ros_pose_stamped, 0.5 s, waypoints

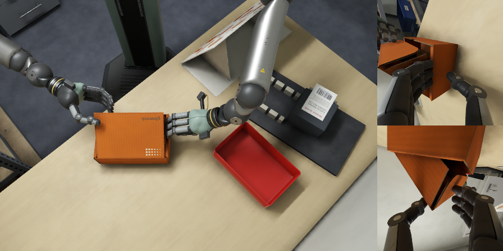R 529 28 969, 46 88 -11, -86 41 -29, 47, tips 0 -33 145, 23 32 147, 0 32 146, -23 32 147. L 543 249 892, 7 -77 -64, -4 63 -77, 26, tips 0 22 145, 23 -22 147, 0 -22 147, -23 -21 147. Base. Camera 878 316 1838, -35 -3 -94, -6 100 -1
right_pose: {position: {x: 0.5285, y: 0.0280, z: 0.9691}, orientation: {x: -0.478, y: 0.572, z: 0.257, w: 0.615}}
right_gripper: {position: 0.0471}
right_thumb: {thumb_x: 0.0000, thumb_y: -0.0330, thumb_z: 0.1451}
right_index: {index_x: 0.0230, index_y: 0.0323, index_z: 0.1469}
right_middle: {middle_x: 0.0000, middle_y: 0.0318, middle_z: 0.1464}
right_ring: {ring_x: -0.0230, ring_y: 0.0323, ring_z: 0.1470}
left_pose: {position: {x: 0.5430, y: 0.2485, z: 0.8919}, orientation: {x: -0.034, y: 0.904, z: -0.426, w: 0.020}}
left_gripper: {position: 0.0262}
left_thumb: {thumb_x: 0.0000, thumb_y: 0.0223, thumb_z: 0.1449}
left_index: {index_x: 0.0230, index_y: -0.0220, index_z: 0.1468}
left_middle: {middle_x: 0.0000, middle_y: -0.0216, middle_z: 0.1468}
left_ring: {ring_x: -0.0230, ring_y: -0.0213, ring_z: 0.1468}
base: {forward: 0.0000, left: 0.0000, turn_left: 0.000}

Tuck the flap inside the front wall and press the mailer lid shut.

right_pose: {position: {x: 0.5383, y: 0.0271, z: 0.9635}, orientation: {x: -0.461, y: 0.608, z: 0.293, w: 0.576}}
right_gripper: {position: 0.0467}
right_thumb: {thumb_x: 0.0000, thumb_y: -0.0335, thumb_z: 0.1452}
right_index: {index_x: 0.0230, index_y: 0.0252, index_z: 0.1459}
right_middle: {middle_x: 0.0000, middle_y: 0.0317, middle_z: 0.1464}
right_ring: {ring_x: -0.0230, ring_y: 0.0321, ring_z: 0.1471}
left_pose: {position: {x: 0.5413, y: 0.2489, z: 0.8846}, orientation: {x: -0.036, y: 0.908, z: -0.417, w: 0.018}}
left_gripper: {position: 0.0117}
left_thumb: {thumb_x: 0.0000, thumb_y: 0.0225, thumb_z: 0.1449}
left_index: {index_x: 0.0230, index_y: -0.0124, index_z: 0.1440}
left_middle: {middle_x: 0.0000, middle_y: -0.0154, middle_z: 0.1452}
left_ring: {ring_x: -0.0230, ring_y: -0.0167, ring_z: 0.1460}
base: {forward: -0.0003, left: -0.0001, turn_left: 0.000}
